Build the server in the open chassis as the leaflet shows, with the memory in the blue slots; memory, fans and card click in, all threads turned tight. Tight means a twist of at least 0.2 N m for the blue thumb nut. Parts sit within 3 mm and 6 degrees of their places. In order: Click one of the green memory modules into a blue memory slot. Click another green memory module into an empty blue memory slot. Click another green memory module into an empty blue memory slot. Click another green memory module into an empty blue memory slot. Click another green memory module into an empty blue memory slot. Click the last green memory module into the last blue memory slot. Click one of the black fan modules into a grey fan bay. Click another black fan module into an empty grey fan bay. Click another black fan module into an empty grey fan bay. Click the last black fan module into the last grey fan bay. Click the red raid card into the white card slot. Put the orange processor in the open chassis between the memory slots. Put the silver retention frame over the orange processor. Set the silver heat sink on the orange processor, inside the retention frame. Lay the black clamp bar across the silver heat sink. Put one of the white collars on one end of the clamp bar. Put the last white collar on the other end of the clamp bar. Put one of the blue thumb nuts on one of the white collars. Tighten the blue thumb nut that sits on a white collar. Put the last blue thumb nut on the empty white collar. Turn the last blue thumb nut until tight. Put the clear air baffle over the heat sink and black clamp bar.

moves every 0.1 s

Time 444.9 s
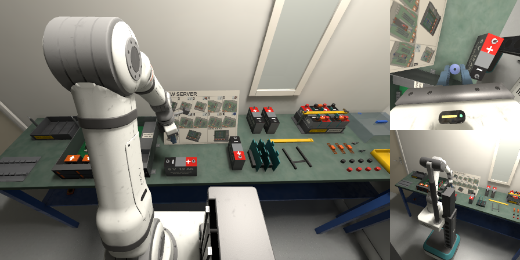C545 R471645378510599507543502410025e466521308 E410546

R443499506504480501500
R444500506504480501500
R444500507504481500500
R444500507504481500500
R443500506504481499500
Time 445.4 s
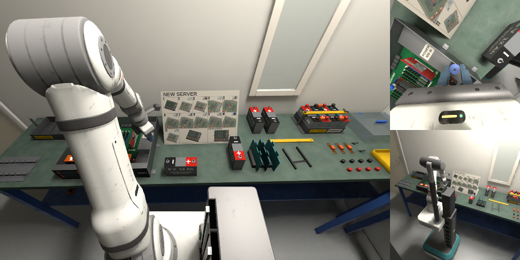C545 R443645381506599516572507430025e456522308 E410546

R443500506504481499500
R443500506504481499500
R444500506504481498500
R444499506504481498500
R444500506504481497500
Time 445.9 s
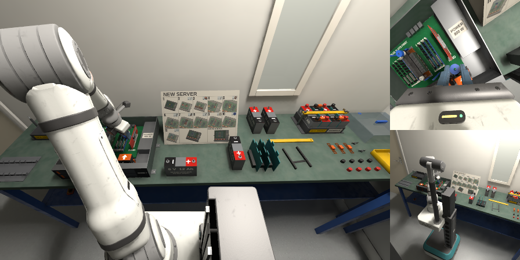C545 R414645384503597524591507458025e445524309 E410546

R444500506505481497500
R444500506505481497500
R444500506505481497500
R445503506505481496500
R449514505505483496500
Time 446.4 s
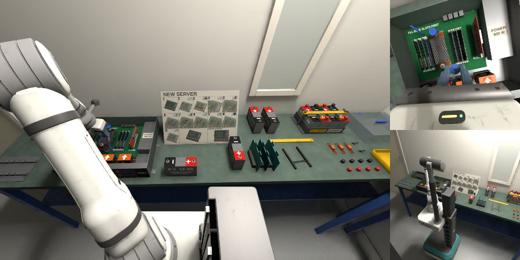C545 R386646387501594533600502491025e431530312 E410546

R457526504504486497500
R472532503502491499500
R487530502501495500500
R497518500
R500507499
